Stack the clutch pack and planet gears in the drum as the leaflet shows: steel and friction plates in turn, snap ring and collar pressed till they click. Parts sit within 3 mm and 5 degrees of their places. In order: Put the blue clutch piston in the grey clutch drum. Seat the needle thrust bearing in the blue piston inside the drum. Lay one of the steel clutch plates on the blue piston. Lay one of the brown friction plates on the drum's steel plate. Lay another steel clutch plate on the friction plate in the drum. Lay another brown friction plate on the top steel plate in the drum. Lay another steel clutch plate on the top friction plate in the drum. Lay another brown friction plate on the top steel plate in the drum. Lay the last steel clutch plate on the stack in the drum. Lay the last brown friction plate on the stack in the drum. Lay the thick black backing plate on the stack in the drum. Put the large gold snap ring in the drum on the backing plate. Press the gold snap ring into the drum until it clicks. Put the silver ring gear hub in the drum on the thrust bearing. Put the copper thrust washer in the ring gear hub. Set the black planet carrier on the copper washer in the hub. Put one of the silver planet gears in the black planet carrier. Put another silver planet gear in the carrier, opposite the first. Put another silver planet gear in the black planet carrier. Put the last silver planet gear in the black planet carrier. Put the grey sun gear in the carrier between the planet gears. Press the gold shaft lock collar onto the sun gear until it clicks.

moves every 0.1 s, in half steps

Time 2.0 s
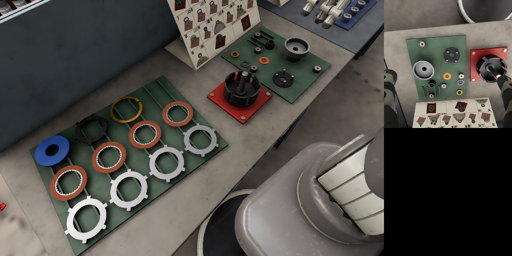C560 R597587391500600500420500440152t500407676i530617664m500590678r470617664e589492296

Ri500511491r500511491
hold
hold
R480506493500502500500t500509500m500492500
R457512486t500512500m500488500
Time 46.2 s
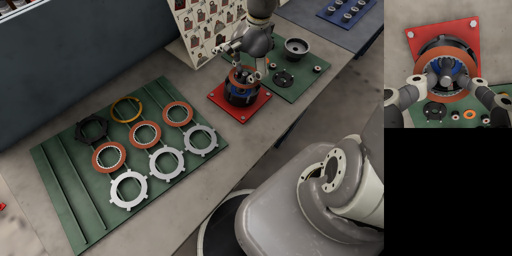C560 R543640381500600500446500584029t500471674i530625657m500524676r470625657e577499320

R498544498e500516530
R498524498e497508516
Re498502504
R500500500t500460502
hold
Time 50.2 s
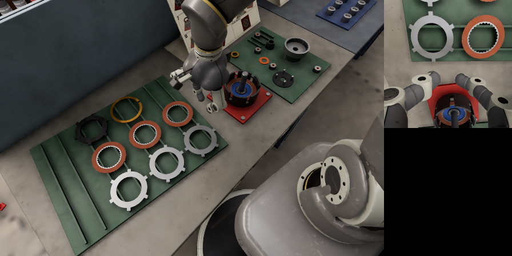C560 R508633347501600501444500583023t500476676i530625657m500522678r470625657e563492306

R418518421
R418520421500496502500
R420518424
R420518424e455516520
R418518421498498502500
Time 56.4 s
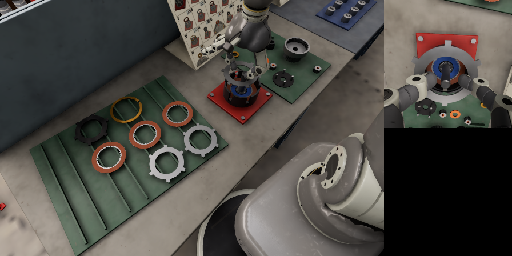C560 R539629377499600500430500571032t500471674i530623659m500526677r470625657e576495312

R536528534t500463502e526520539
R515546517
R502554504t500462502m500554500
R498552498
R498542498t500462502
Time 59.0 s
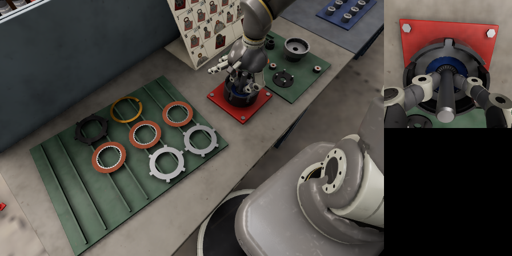C560 R543652380500600500429500570014t500478674i530616664m500516676r470620661e579506331

Rt500497502i500508492m500508503r500503497
Ri500510491m500509503
Ri500508493
R500494502i500503497m500501500r500504496
R500474500i500505496
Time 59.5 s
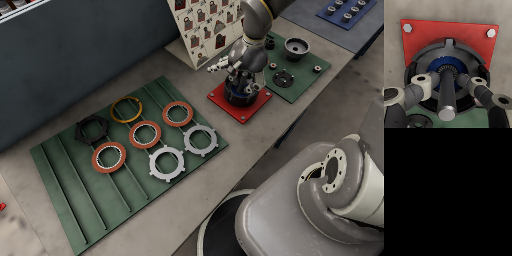C560 R543651380500600500429500570026t500475676i530622660m500524679r470621660e579505331

R500452500i500503497
R500432500i500505496m500499500r500503497
R500424500i500503497r500503497
R498430498i500502498
R486442493e498480458
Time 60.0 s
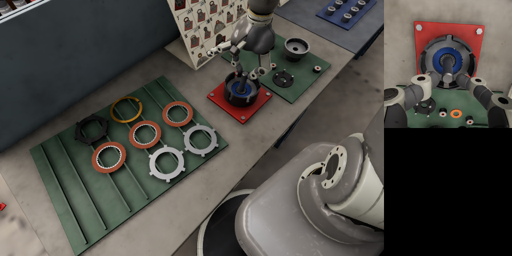C560 R543635380500600500429500570025t500475676i530625657m500523678r470621661e579497318

R463460480500502500500r500503497
R438476467
R414492453498504500500
R403506447r500503497
R403514447500504500500
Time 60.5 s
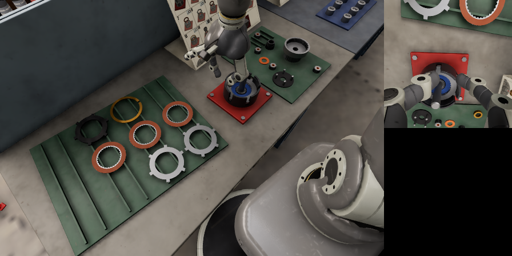C560 R524629370500600500431500572025t500475676i530625657m500523678r470619662e572495313

R403516445r500503497
R401516445500502502500r500506495e465510522
R401516447500504502500e463512526
R403518447500504502500r500507493
R401518445500504502500r500503497
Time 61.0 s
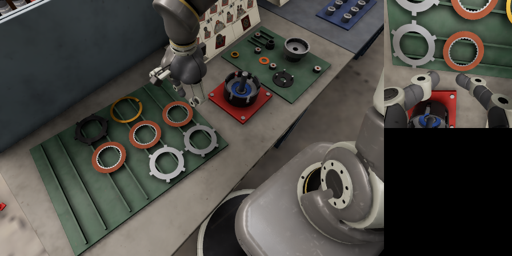C560 R494635353500600500434500575025t500475676i530625657m500523678r470623659e560498319

R401518443r500502498
R403516447500502502500r500504496
R403518445500504502500
R401518445r500504496e435530519
R401516445500502502500r500503497
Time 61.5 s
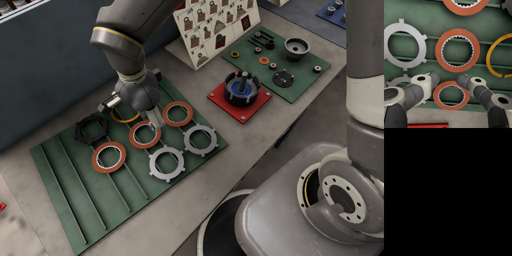C560 R466640337500600500436500577025t500475676i530625657m500523678r470622659e542505324

R403518447500504502500
R405520445
R405526447500502502500r500503497
R410532451500504502500
R426538458t500502499m500498499
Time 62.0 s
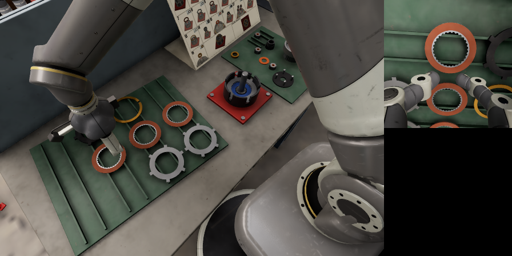C560 R443646324501600500439501579025t500475676i530625657m500523678r470621660e520516324

R451538471t500509497i500497503m500487495r500502498e452538501
R477532487502500502500t500504500i500499500m500496500r500504496e474526505
R494516498t500509497i500497503m500487495r500502498
Rt500498501i500499500m500504502r500504496
R500498500t500499501i500504496r500505496
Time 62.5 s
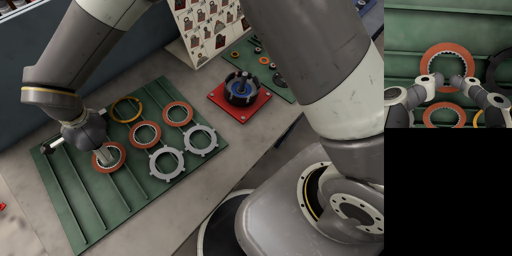C560 R436653320500600500439500579009t500481674i530620661m500514676r470619662e513522324

R500500500
R500506500i500503497
R500520502i500503497r500504496
R500532502
R500534502i500503497r500503497
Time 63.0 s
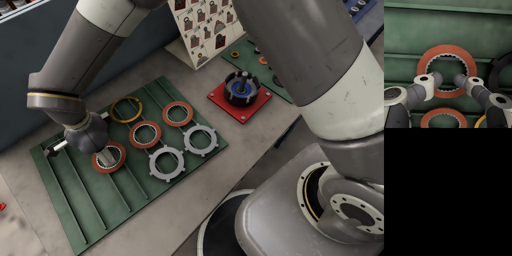C560 R436658320500600500439500579016t500479676i530619662m500519678r470622660e511524325

R500526502500502500500t500494500i500503497m500506500r500504496
R500512500t500488500i500503497m500512500r500503497
R500504500i500507494
R498500502m500509501
Rt500491501m500510502
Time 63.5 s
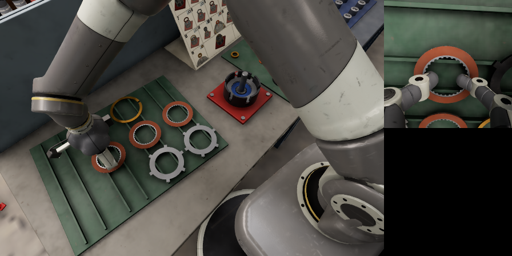C560 R435660321500600500440500580027t500473675i530622660m500523676r470621661e509526325

R500502502t500491501i500503497m500512502r500503497
R500502502t500490501m500514502
R500502502t500490501m500515503
R500502502t500489502m500517504r500503497
R500498502t500489502m500519504
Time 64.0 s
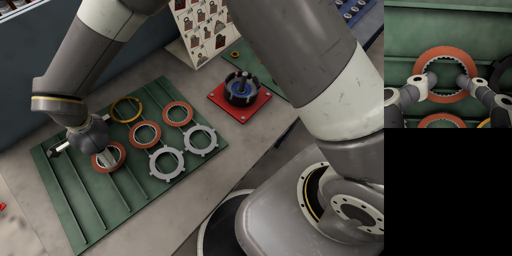C560 R435660321500600501440499580029t500471674i530624657m500523675r470619662e509526325

R500496502t500488502m500521504r500503497
R500490500t500487502m500522504r500506494
R500486500t500486503m500524505
R500486500t500485503m500525505r500507494
R500488500t500484503m500527504
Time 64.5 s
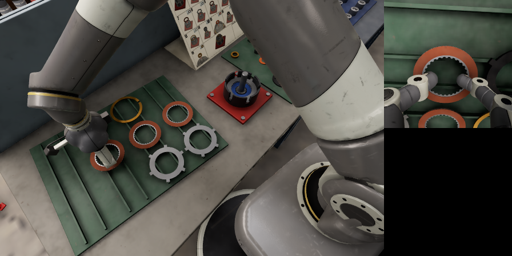C560 R435657321500600500440500580029t500472674i530625657m500524676r470621661e510524325

R500492500t500482503m500528504r500503497
Rt500481504m500529504r500503497
Rt500480504m500531504
Rt500479504m500532504r500505496
R504496502t500478504m500534504
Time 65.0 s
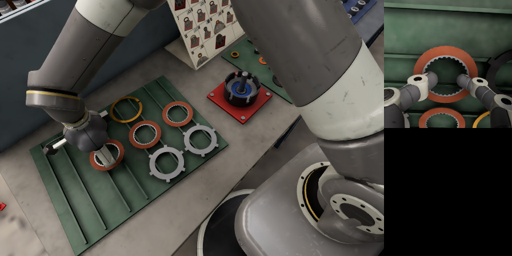C560 R435656321500600500440500580029t500472675i530625657m500524676r470623658e511524325

R518482509t500477504m500535504r500503497
R537470520t500476504m500537504
R564464535t500475503m500538504
R586464547498502500500t500474503m500540504e573456514
R597468553t500473503m500541503e581456514
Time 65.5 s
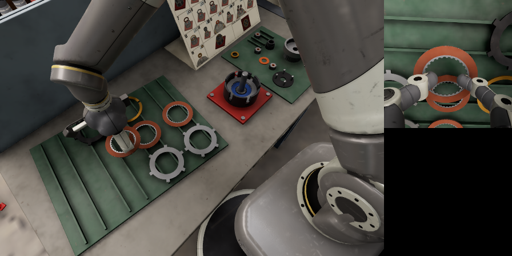C560 R451648330499600500440500580029t500472675i530625657m500524677r470625657e523515326

R601472556498502498500m500543503e580458506
R601474554500502498500t500472503m500544503e578462498
R599476555500502498500t500471503m500546503
R601476556498504498500m500547502
R601474556t500470502m500548502
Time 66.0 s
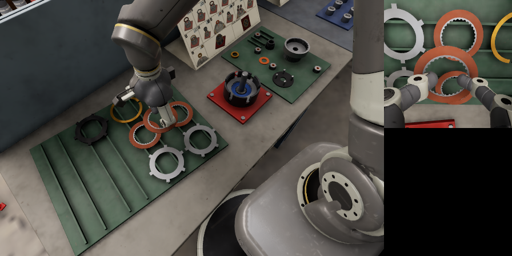C560 R479641345499600500442500581029t500472675i530625657m500524677r470625657e545504325

R601474556500502498500t500469502m500550501
R601474556500502498500m500551501
R601476556t500468503m500552501
R601476556500504498500t500467503m500553501e559484479
R601474556m500554500e553486479
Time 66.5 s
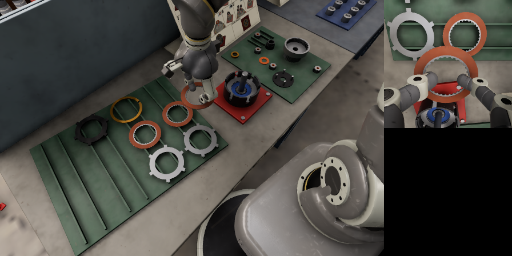C560 R507634361500600500444500583029t500472674i530625657m500525677r470625657e563497318

R599474555t500466503
R599476557500502500500t500465503
R599480555498504500500
R599488555t500464502
R590500549500502498500t500463502
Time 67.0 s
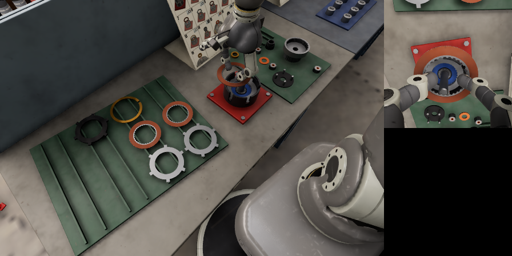C560 R532629375499600499445500584029t500472674i530625657m500524677r470625657e575495314

R566516536
R541530522t500462502
R517546511
R504556502e508524540
R498552498t500461502e506522536
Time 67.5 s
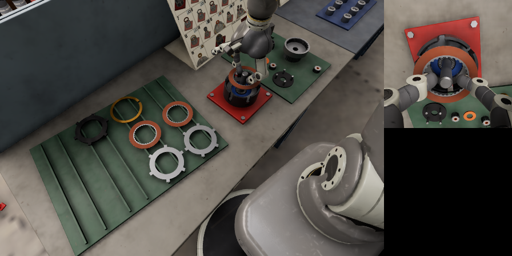C560 R543640381500600499446501584029t500471674i530625657m500524677r470625657e579500322

R498540498
R498520500
Rt500461502
Rt500460502
hold
Rt500460503
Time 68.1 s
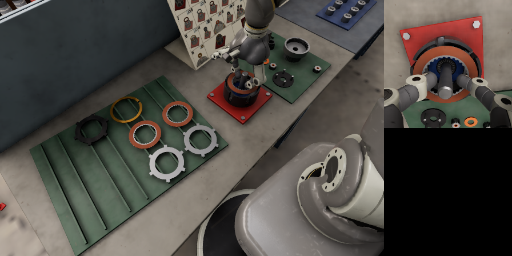C560 R542644381500600500446500584029t500471674i530625657m500524676r470625657e579502326

hold
R502500500500502500500t500459503
R502504500
R500510500
R500512500t500460502
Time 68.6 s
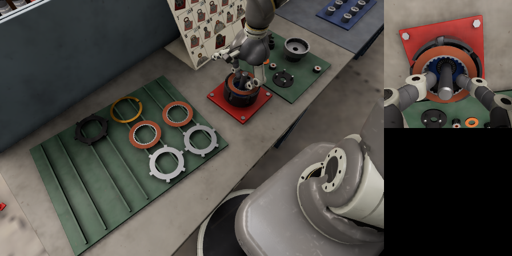C560 R543645381500600500446500584029t500470674i530625657m500523676r470625657e579502326

R500514500
R500516500
R500518500
R502518498t500487504m500519505
R502514498t500498502m500505503
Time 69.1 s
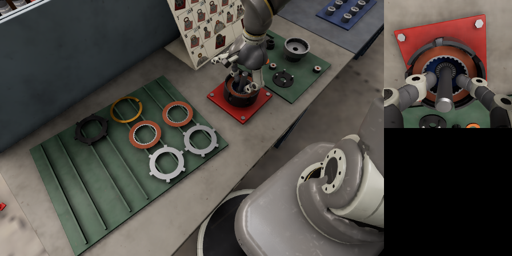C560 R542650381500600500446500584029t500470674i530625657m500523676r470625657e579504330

R502508498t500501502m500501503
R502506498t500503501m500499501
R502504498t500504500
R502504498t500506499i500499501m500490497r500498502
R500504498t500514495i500493506m500477491r500493506
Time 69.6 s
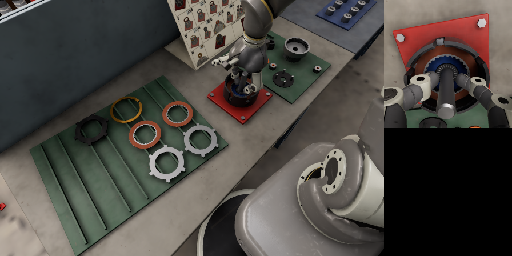C560 R543652380500600500446500584025t500474676i530625657m500522678r470625657e579505331

R500504498t500521492m500468485r500493506
Rt500499501i500502499m500505502r500502498
Rt500497502m500507503r500505496
Rm500508503
R500494500m500506501
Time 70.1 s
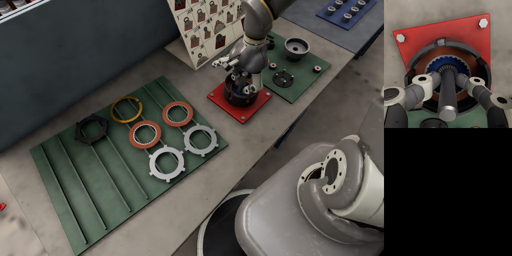C560 R543652380500600500446500584022t500476676i530624658m500522679r470625657e579505331

R500472500m500501500
R500448500m500498499
R500428500
R498422500
R496436498
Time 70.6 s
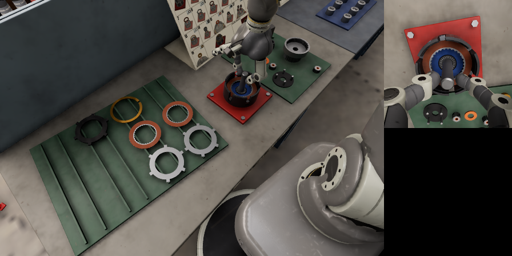C560 R543637380500600500446500584023t500476676i530624657m500522678r470625657e579498320

R489456489
R470478468500498500500
R449496447t500501500e483488477
R432508428500498500500
R422518420498496500500
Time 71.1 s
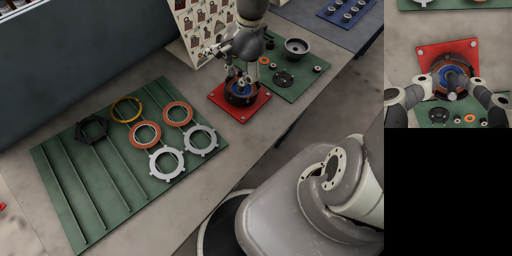C560 R532632369500600501445499584022t500476676i530624657m500522678r470625657e574494311

R418522416
R418524416500496500500
R420526416
R420526416500498502500
R418526418498496502500
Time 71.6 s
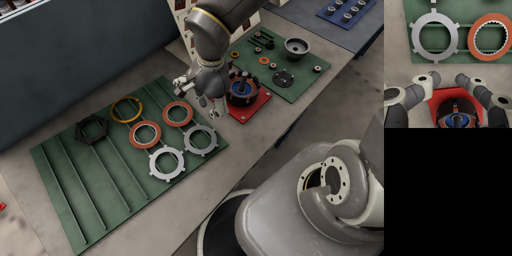C560 R510639345501600501443500582022t500477676i530624657m500522678r470625657e562494310

R418526418e455512522
R418526416500496502500e449516519
R422528418
R424532420500498502500
R434534430498498502500t500501500m500499500
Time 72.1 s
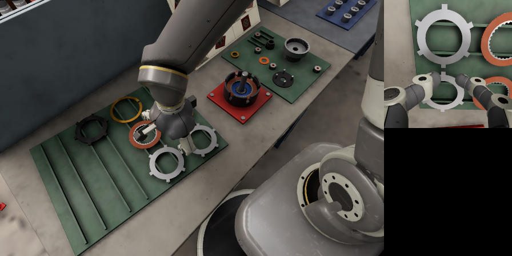C560 R490646325500600501441500581022t500477676i530624657m500522678r470625657e546498315

R453532451t500507498i500498502m500491497r500498501
R473528473500498500500t500501500i500501500m500499500r500499500
R491514489t500508497i500497503m500490496r500499501
R498502498t500499500i500501499m500502501r500502498
R502498500500500502500r500501499
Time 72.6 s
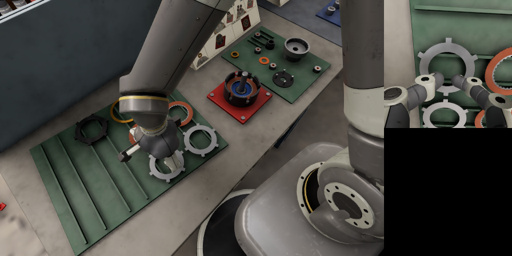C560 R481653315501600500440500580009t500482675i530623659m500514676r470625657e536502317

hold
R500506500t500498501m500502501r500504496
R498520500r500505496
R500532500
R500532502
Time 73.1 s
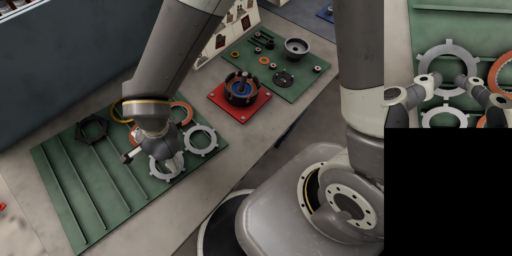C560 R481657315500600500440500580016t500479676i530623659m500519678r470624658e533504318

R500526500500500502500t500493500m500507500r500501499
R500512502t500487500m500514500
R500502502
Rt500491500
R500500502t500491501m500510502
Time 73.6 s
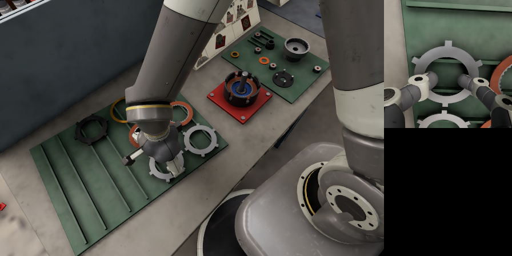C560 R480660315499600500440499580031t500471675i530623659m500525676r470625657e531506319

R500502502t500491501m500511502
R498502502t500490501m500513503
R498502502t500490501m500514503
Rt500489502m500516504
R500498502t500489502m500518504
R500494502t500488502m500520504
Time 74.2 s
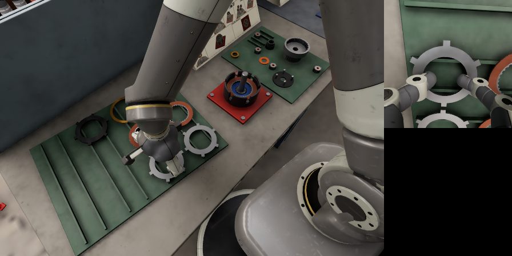C560 R480660316499600500440499580031t500470675i530623659m500524676r470625657e531506319

R500490500t500487502m500521504
R500488500t500486502m500523504
R500486500t500485503m500525504
R500488500t500484503m500526504
R500492500t500483503m500528504
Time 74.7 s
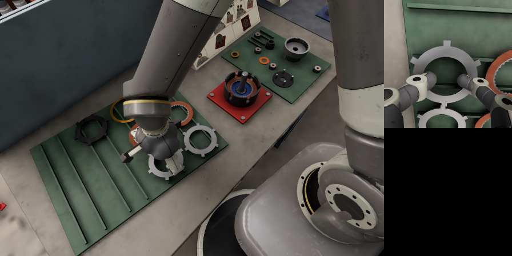C560 R480657316499600500440499580032t500470674i530623659m500525676r470625657e534504318

Rt500482503m500529504
Rt500481503m500531504
Rt500480503m500532504
R504496502t500479504m500534504
R513482511500498500500t500478504m500535504
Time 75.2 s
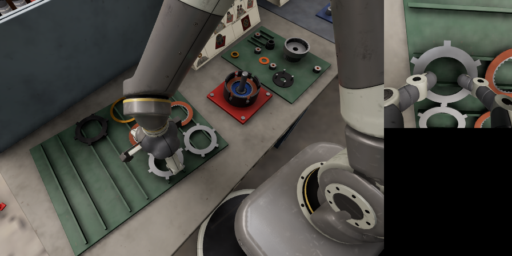C560 R480656316499600500439500580032t500470675i530623659m500525677r470625657e534504318

R527466527t500477503m500537503e548484503
R545458549500498500500t500476503m500538503
R565456566498496498500t500475503m500540503
R572458574498496500500t500474503m500541503
R574460578500496500500t500473503m500542503
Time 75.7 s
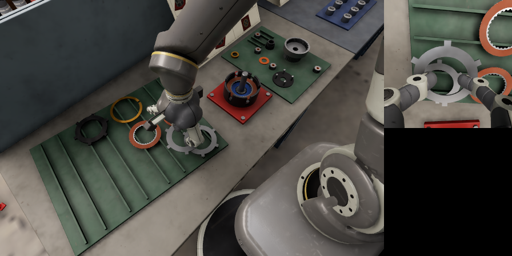C560 R496644333499600500437499578032t500471675i530623659m500525677r470625657e552497316

R576462578500496498500m500544502
R576462578500496498500t500472503m500545502
R576462578500494498500t500471502m500546501
R576464578t500470502m500548501e547492484
R576464580500496498500m500549501
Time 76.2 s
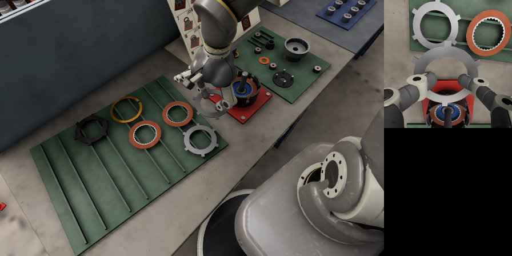C560 R517634354499600500433500575032t500471674i530623659m500526677r470625657e568493310

R578464578500496498500t500469502m500550500
R578466578500496500500t500468502m500552500
R576472578500496500500m500553500
R572486576500496498500t500467502m500554499
R563504565500496498500t500466502
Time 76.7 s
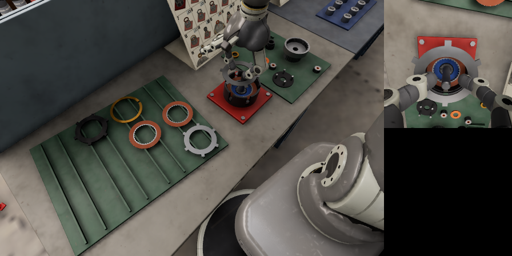C560 R538627376499600499430500572032t500471674i530623659m500526677r470625657e577494311

R542528544
R523546523502498498500t500465503e520522543
R508554508t500464503
R500556500t500463503
R496550498
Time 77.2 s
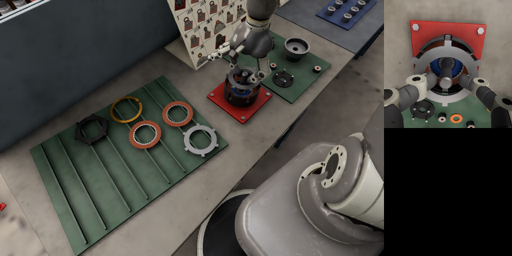C560 R543641381500600499429500571032t500471674i530623659m500526677r470625657e582501323

R498538498t500462502
R500520498
Rt500462502
Rt500461502
hold
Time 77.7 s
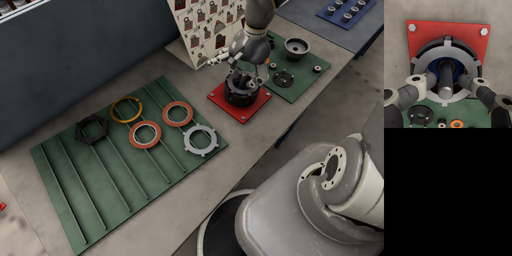C560 R542645381500600500429500571032t500470674i530623659m500525677r470625657e581503326

hold
R498500500t500460502
R498502500
R500508500500502500500
R500512500
R500514500m500555500
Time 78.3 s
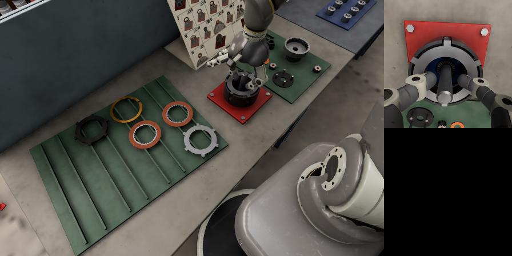C560 R542647381500600500430500571032t500470674i530623659m500525676r470625657e581503328

R500514500
R500516500t500460502
R500516500t500482504i500502498m500525505
R500512500t500497502m500506503
R502506498t500501502m500501502
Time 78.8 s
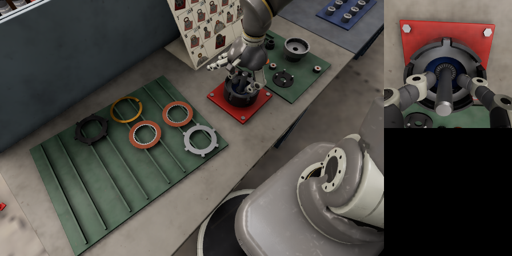C560 R542651381500600500430500571031t500470675i530622659m500524677r470625657e580505331

R502502498t500503501m500499501
R502502498t500504500
R500504498t500505499i500502498m500493498r500499501
R500504498t500515495i500499501m500477491r500496504
Rt500502500i500503497m500500501r500500499
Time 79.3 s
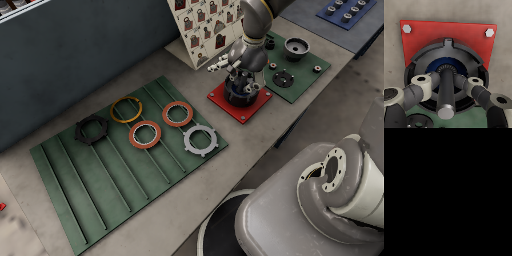C560 R542651380500600500430500571018t500476675i530621660m500517676r470624658e580505331

Ri500504496m500506502r500501499
Ri500504496m500508503r500504496
Ri500505496m500504501r500503497
R500496500i500503497m500501500r500504496
R500476500i500503497
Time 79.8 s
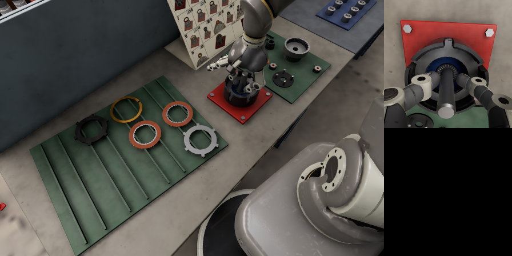C560 R543651380500600500430500571024t500475676i530624658m500523678r470621660e580505331

R500454500r500503497
R502430500r500503497
R500416500e507468442
R494414498r500503497
R484420493
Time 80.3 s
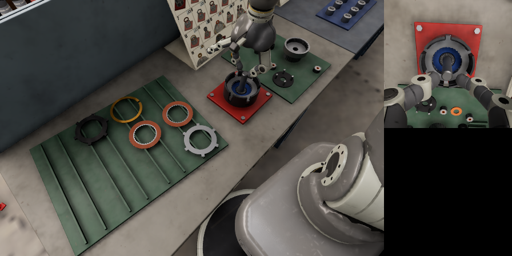C560 R542630380500600501430499571024t500475676i530625657m500523678r470620661e581497317

R457438482498502500500
R432462466r500503497
R410492457498504500500
R399516450500506500500r500503497
R395532448500504500500r500503497
